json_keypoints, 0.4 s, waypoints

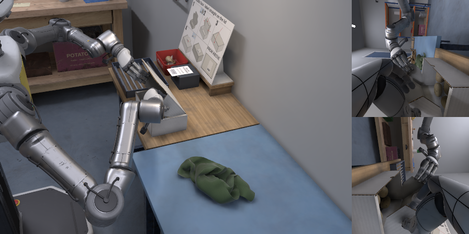R 612 -117 140, 72 35 -60, -27 94 22, 0, tips 16 33 134, 23 48 134, 6 50 133, -11 52 131. L 592 81 158, 72 -35 -60, 27 94 -22, 41, tips 13 -20 135, 25 -77 136, 6 -76 135, -11 -77 132. Base. Camera 211 -1155 924, 32 73 -60, 93 -37 4
{"right": {"points": [526.2, -158.4, 212.8, 615.2, -126.5, 138.1, 609.8, -107.4, 142.5], "thumb": [15.7, 32.7, 133.7], "index": [23.0, 48.3, 133.6], "middle": [6.3, 50.0, 133.5], "ring": [-11.0, 51.7, 131.4]}, "left": {"points": [505.8, 122.5, 230.4, 600.1, 109.6, 151.2, 584.0, 52.6, 164.7], "thumb": [13.4, -19.6, 134.5], "index": [25.1, -76.6, 135.7], "middle": [6.2, -76.5, 135.3], "ring": [-11.0, -76.8, 131.5]}, "base": [0.0, 0.0, 0.000]}

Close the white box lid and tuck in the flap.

{"right": {"points": [526.2, -157.3, 212.0, 614.9, -124.9, 137.3, 609.5, -106.2, 141.7], "thumb": [15.5, 46.8, 129.8], "index": [21.5, 40.8, 130.2], "middle": [6.3, 48.3, 132.9], "ring": [-11.0, 52.4, 131.4]}, "left": {"points": [495.0, 158.9, 282.2, 587.9, 139.1, 203.6, 559.4, 90.7, 202.1], "thumb": [14.2, -23.7, 134.3], "index": [24.9, -75.9, 135.6], "middle": [6.2, -76.4, 135.6], "ring": [-11.0, -76.9, 131.5]}, "base": [0.0, -0.1, 0.000]}
